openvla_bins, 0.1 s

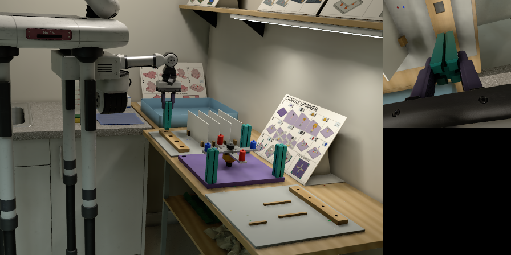R -114 -101 2153, -6 96 27, -94 4 -35, 32. Base. Camera 644, 6 -96 -27

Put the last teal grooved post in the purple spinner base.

133 131 112 128 128 128 0 128 128 128
